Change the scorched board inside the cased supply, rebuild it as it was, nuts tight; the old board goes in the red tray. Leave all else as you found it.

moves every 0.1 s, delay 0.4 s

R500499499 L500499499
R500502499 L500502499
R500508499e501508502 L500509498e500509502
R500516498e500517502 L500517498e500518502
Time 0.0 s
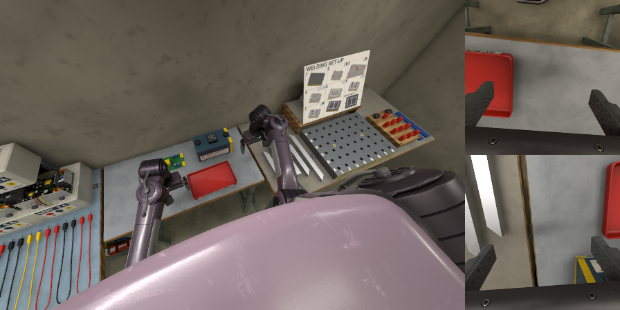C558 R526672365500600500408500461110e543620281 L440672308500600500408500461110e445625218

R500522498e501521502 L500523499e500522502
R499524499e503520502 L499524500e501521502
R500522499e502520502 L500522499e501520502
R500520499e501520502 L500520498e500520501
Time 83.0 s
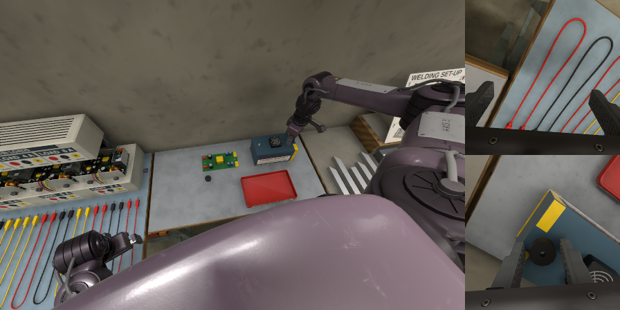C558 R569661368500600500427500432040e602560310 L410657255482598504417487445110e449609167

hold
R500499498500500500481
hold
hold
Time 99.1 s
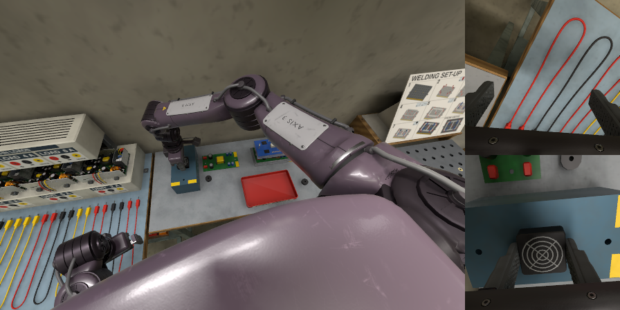C558 R446664339500600500517500401050e510562319 L411657255482598504417487445110e450609167

R501494499
R501485499
R505473500500496500500
R511462501500488500500
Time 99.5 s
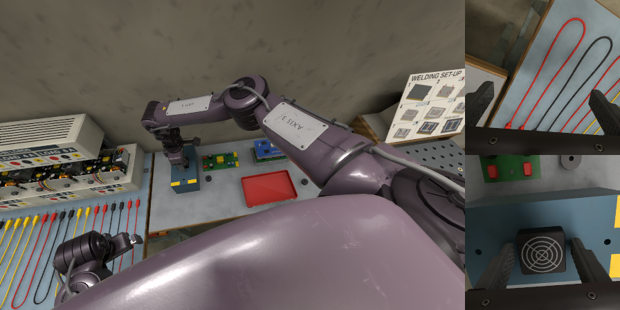C558 R446664340500600500517500401064e510562319 L411657255482598504417487445110e450609167

R521461504500483500500
R535470508500482500500
R544481510500481500500e541477517
R549491511500481500500
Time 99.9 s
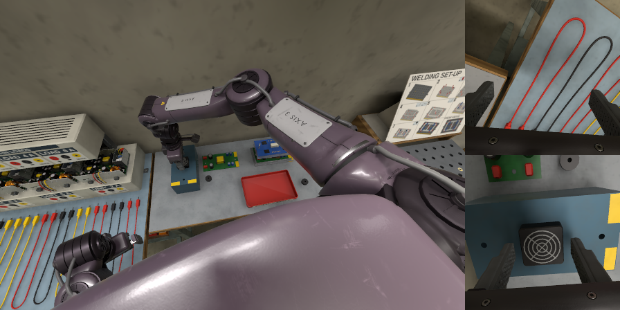C558 R447658340500600500519500402064e512559321 L411657255482598504417487445110e450609167

R550498511499482500500
R550500512499482500500
R550499512500481500500
R550499511500481500500
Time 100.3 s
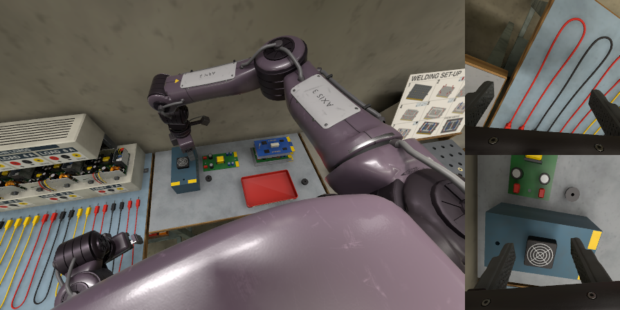C558 R460644343500600501545501411064e527547329 L411657255482598504417487445110e450609167

R550499511500482500500e537488498
R550499511500482499500e535488496
R549499512500481499500
R549499512500481500500
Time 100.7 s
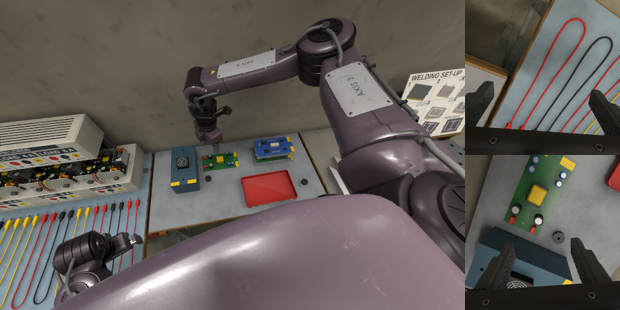C558 R481644348500600500568500427064e547543332 L411657255482598504417487445110e450609167

R549499512500482500500
R549499511500482500500e537504489
R549499511500481500500e538509487
R549499511500481500500e534509486
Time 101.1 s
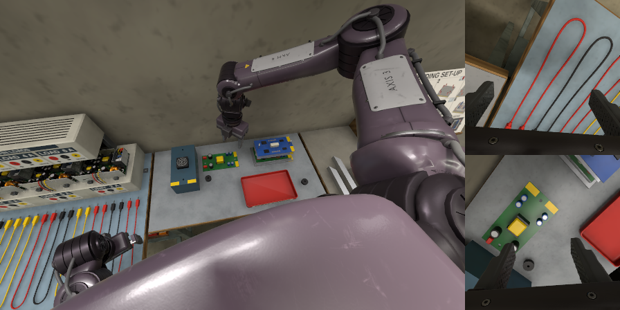C558 R503644354500600500586500449064e564538330 L411657255482598504417487445110e450609167

R549500511500482499500e529506486
R549500512501482499500e527508485
R543506510501482500500e520510488
R531516506500484500500e510510494
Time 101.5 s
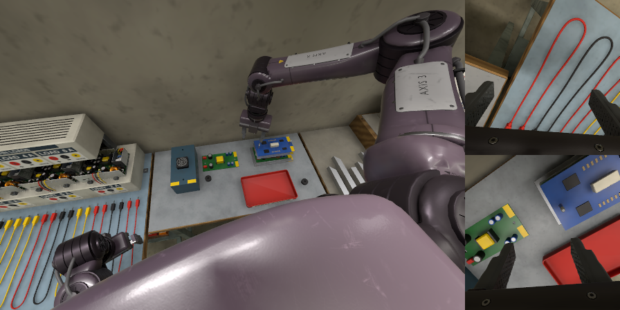C558 R524643359499600500597500475064e581539325 L411657255482598504417487445110e450609167

R518520504500488500500e503510499
R507518501500492500500e500512501
R501511500
R500504498501499499500
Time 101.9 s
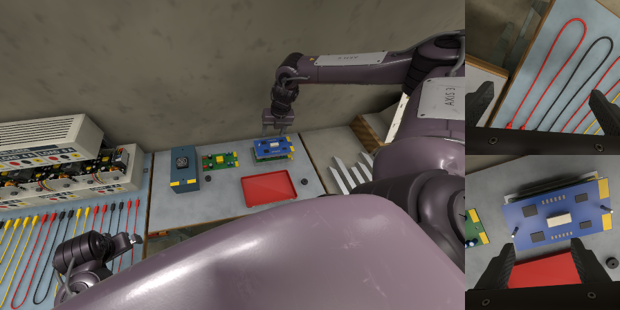C558 R545645364500600500600500502064e593543318 L411657255482598504417487445110e449609167

hold
R500498498500500500500
hold
R499499499
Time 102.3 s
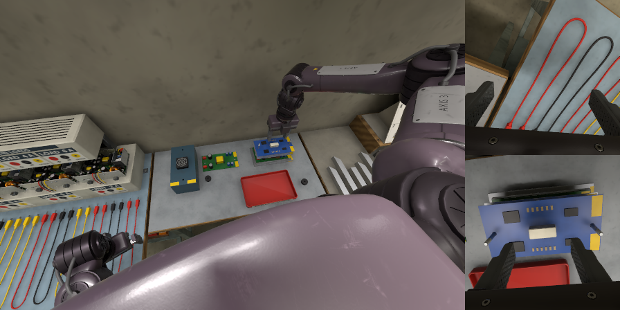C558 R550653365500600500599500515064e594547318 L411657255482598504417487445110e449609167

hold
hold
R499499499
hold
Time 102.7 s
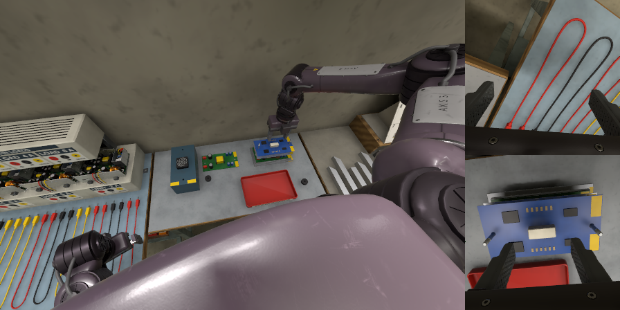C558 R550653365500600500599500515064e594547318 L411657255482598504417487445110e449609167

R499499498
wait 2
R499510499500500500493
R500521499
R500525499
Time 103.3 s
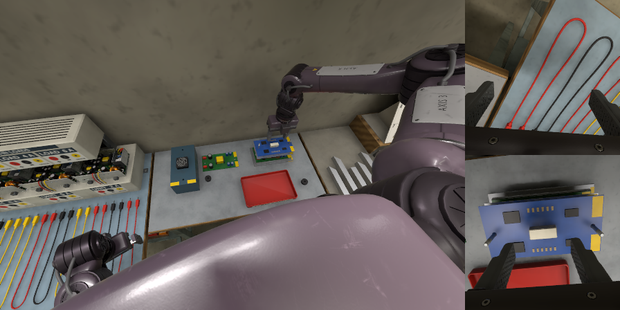C558 R550653365500600500599500515064e594547318 L411657255482598504417487445110e449609167

R499523499
R500518499
R500512498
R499505498
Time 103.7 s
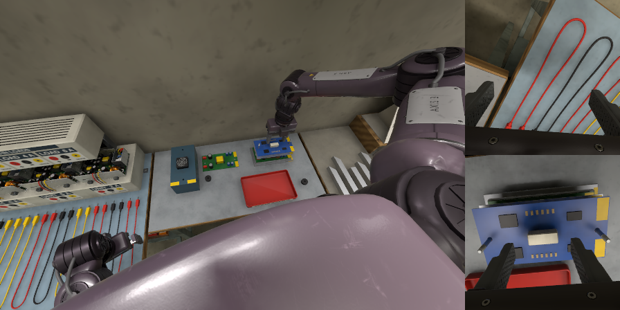C558 R550659365500600500599500515064e592549319 L411657255482598504417487445110e449609167

hold
hold
hold
hold
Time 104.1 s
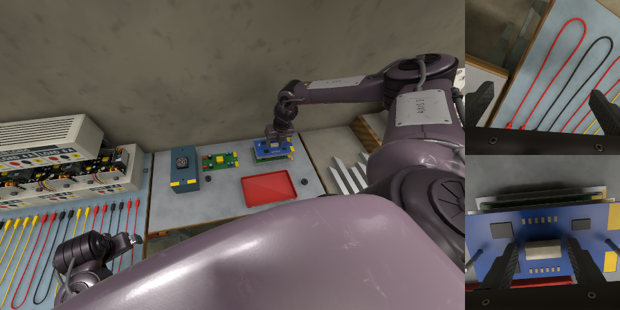C558 R550666365500600500599500515057e590553320 L411657255482598504417487445110e449609167

hold
R501498499
hold
R500499499
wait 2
R499499499500500500474
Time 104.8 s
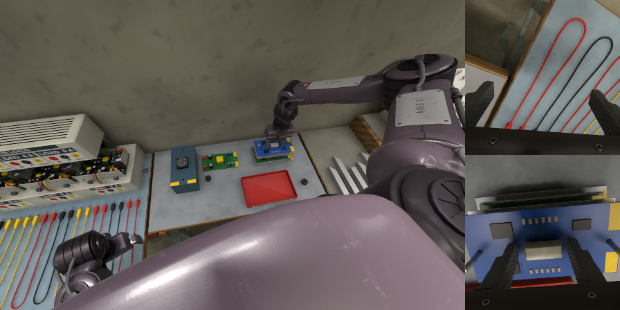C558 R550666365500600500599500515057e590553320 L411657255482598504417487445110e449609167

hold
hold
hold
hold
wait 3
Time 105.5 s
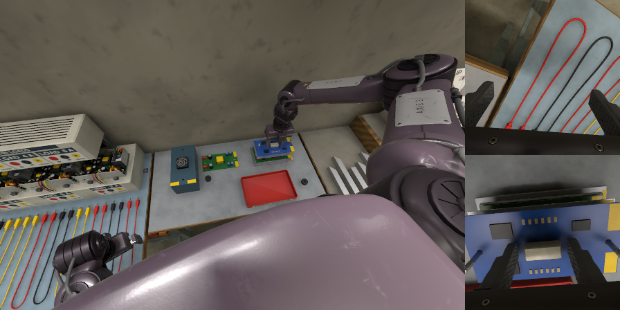C558 R550666366500600500599500515050e590553321 L411657255482598504417487445110e449609167

R500494499
R500485499
R500477499
R499473498
R497468496
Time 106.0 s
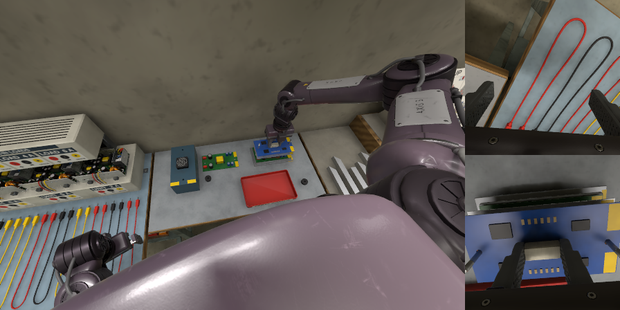C558 R550666365500600500599500515039e590553321 L411657255482598504417487445110e449609167

R493461494e507483495
R484462487
R472472477
R463485471
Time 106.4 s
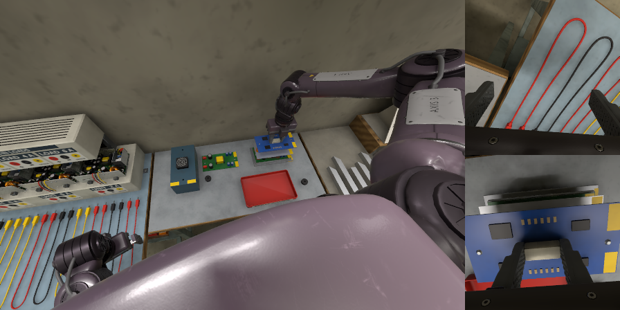C558 R550656365500600500599500515039e593550319 L411657255482598504417487445110e449609167

R458496469500499500500
R458503467
R458505467e477500514
R458505467e473500515
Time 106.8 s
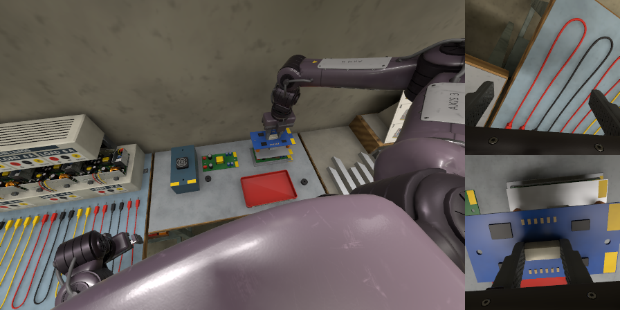C558 R541643359500600500599500515039e595545317 L410657255482598504417487445110e449609167

R459505467e470502515
R458505467
R458505467
R458504468
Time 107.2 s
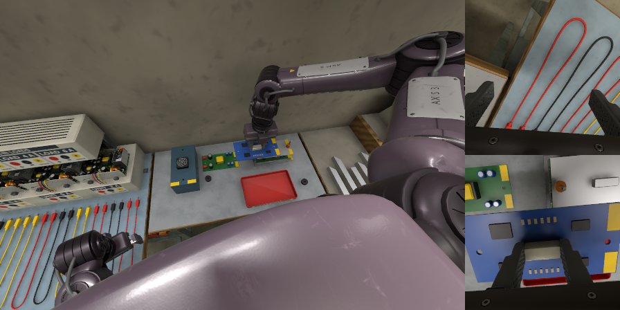C558 R523644345500600500599500516039e587544322 L411657255482598503417487445110e449609167

R458504468
R459505467
R459505467500499500500e452506505
R459506468
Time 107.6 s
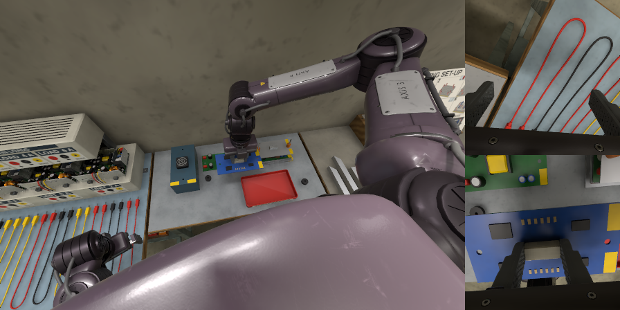C558 R504646331500600500599500516039e573545329 L411656255482598504417487445110e449609167

R460508468
R461513469
R463519471
R467526474
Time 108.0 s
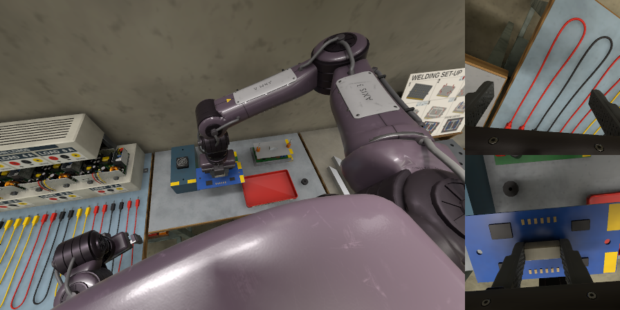C558 R486649317500600500599500517039e553549332 L411657255482598504417487445110e449609167

R473534477
R479541483
R486545489e478525485
R493542494
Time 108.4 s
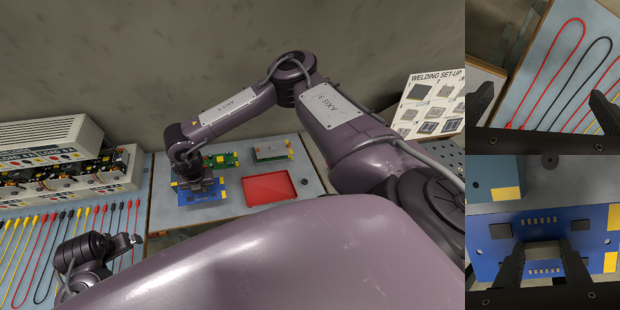C558 R469657304501600500599499517039e533556330 L411657255482598504417487445110e450609167

R498534497
R501526499
R501517500
R501509499
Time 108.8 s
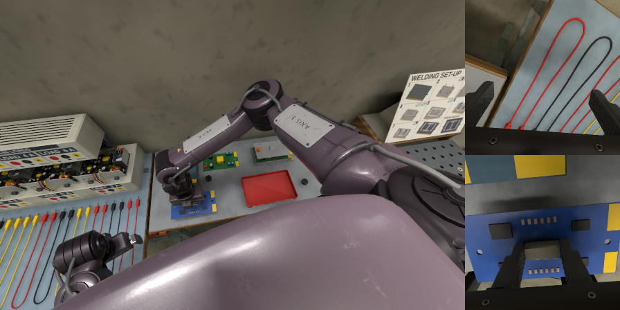C558 R460675298501600500599499517039e520567323 L411657255482598504417487445110e450609168

R501503499
hold
hold
R502500500500500500514
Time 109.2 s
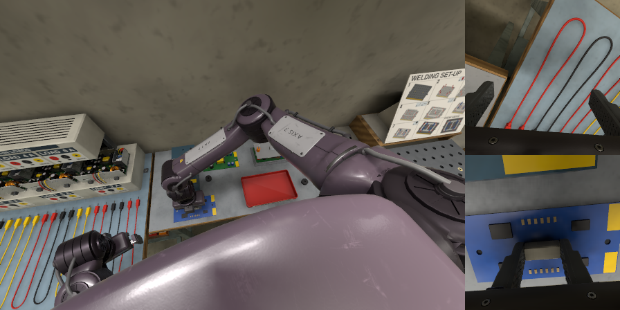C558 R460686297500600500599500516039e517574320 L411657255482598504417487445110e450609167

hold
hold
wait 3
R501495499
R501487499
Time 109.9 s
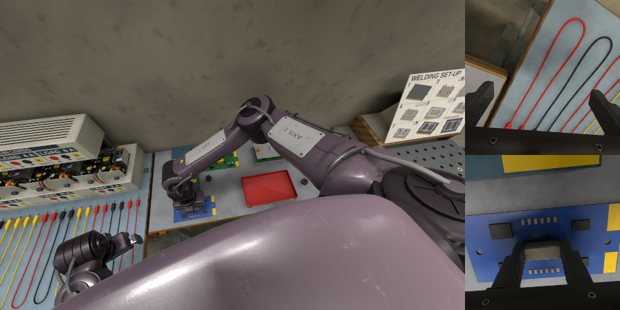C558 R460686297500600500599500517043e517575320 L411657255482598504417487445110e450609168

R503476502
R508463506
R517460514
R527468523
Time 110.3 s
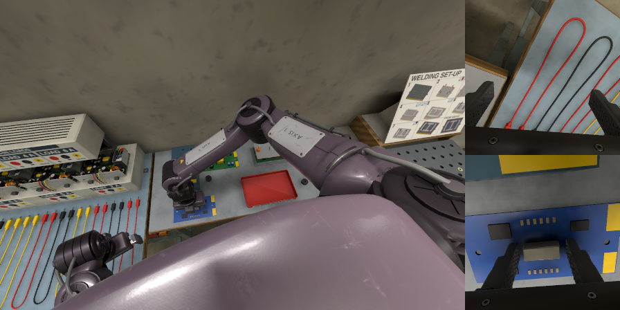C558 R460685297500600500599500517053e517575320 L411657255482598504417487445110e450609168

R534477530e536476517
R537483532
R538486533
R539486533
